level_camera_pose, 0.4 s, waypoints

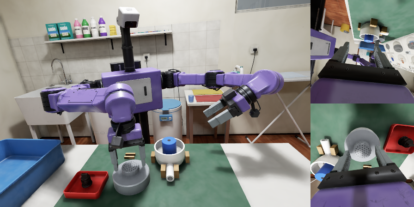R -106 342 423, 0 100 0, -98 0 -18, 74. L 179 258 535, -82 57 7, -9 0 -100, 75. Base. Camera 1281, -2 33 94, 100 7 0
R474586356500600500402500482074 L545564384418557507491500400075 B500500500

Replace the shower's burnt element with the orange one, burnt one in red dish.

R473589356
